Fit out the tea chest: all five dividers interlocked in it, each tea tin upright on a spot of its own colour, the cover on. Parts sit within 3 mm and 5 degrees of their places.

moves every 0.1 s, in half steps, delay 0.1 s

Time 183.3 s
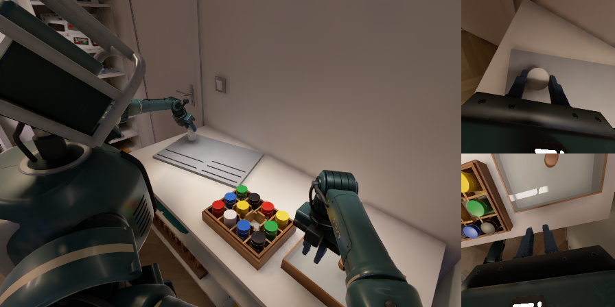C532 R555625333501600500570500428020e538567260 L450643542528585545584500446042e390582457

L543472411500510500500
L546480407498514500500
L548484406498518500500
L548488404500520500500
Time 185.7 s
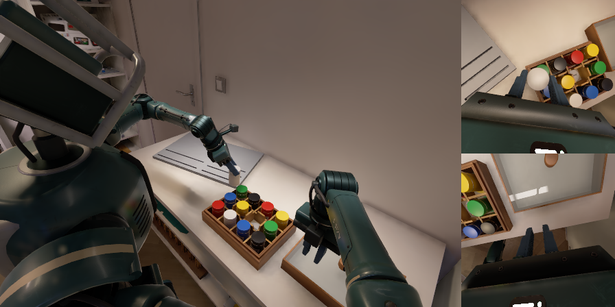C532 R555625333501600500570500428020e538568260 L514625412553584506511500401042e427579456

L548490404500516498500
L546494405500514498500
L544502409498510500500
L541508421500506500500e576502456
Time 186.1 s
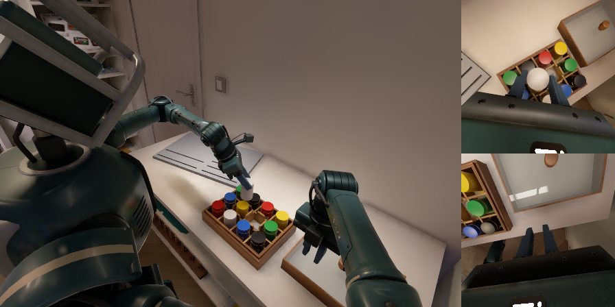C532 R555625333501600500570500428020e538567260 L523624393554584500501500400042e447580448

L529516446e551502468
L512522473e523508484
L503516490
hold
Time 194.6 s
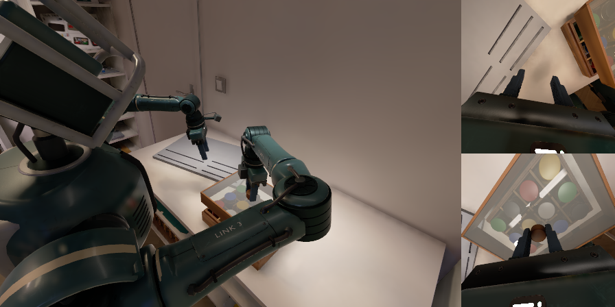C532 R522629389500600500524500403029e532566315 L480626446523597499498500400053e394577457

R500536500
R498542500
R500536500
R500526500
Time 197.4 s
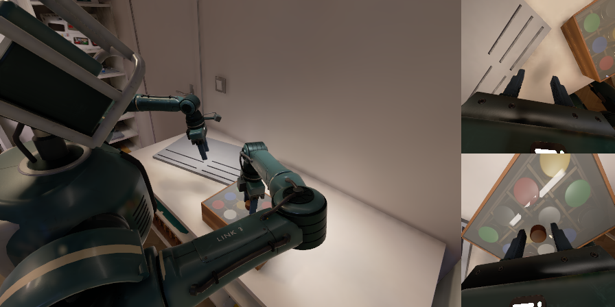C532 R522641389500600500524500403050e533572316 L480626446523597499498500400053e393577457

R500458498
R507438487
R516428471
R530434452
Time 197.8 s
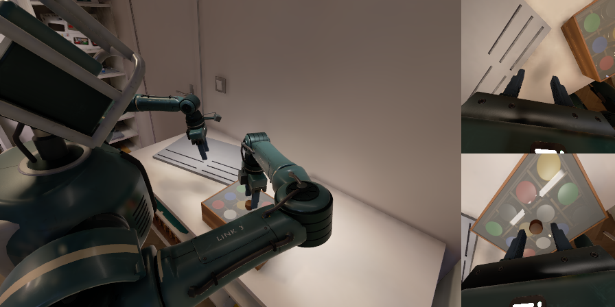C532 R524627385500600500524500403050e534566312 L480626446523597499498500400053e393577457

R541446435
R546460424
R549468420
R551474418e513486417
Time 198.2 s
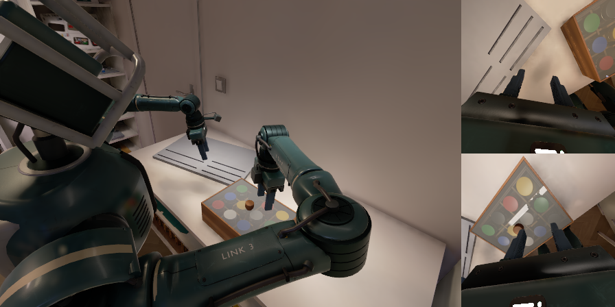C532 R533619370500600501524501403050e538562294 L480626446523597499498500400053e393577457

R551480418e507486416
R549488420
R544498427
R532510448
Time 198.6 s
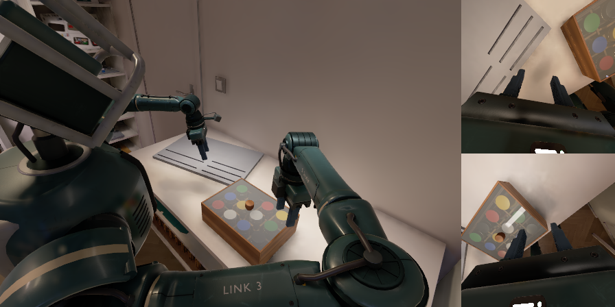C532 R545616351500600501524501403050e539561277 L480626446523597499498500400053e393577457

R519520469
R507516489
hold
hold
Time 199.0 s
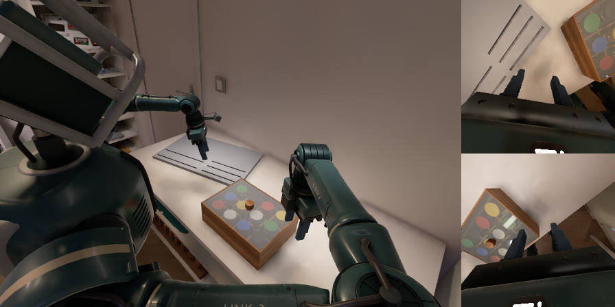C532 R547619348500600500524500403050e539562273 L480626446523597499498500400053e393577457

hold
hold
hold
hold
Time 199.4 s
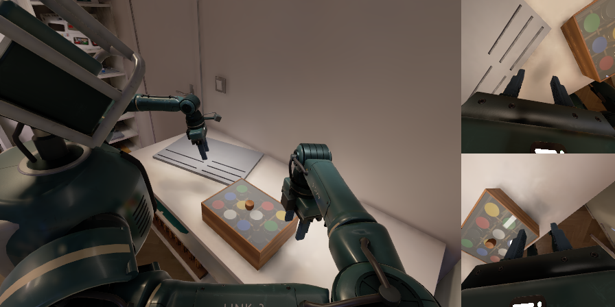C532 R547619348500600500524500403050e539562273 L480626446523597499498500400053e393577457

hold
hold
hold
hold
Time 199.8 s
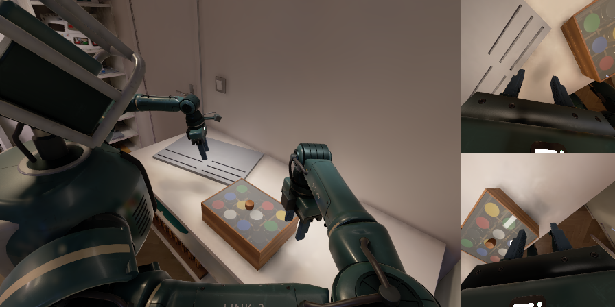C532 R547619348500600500524500403050e539562273 L480626446523597499498500400053e393577457

done
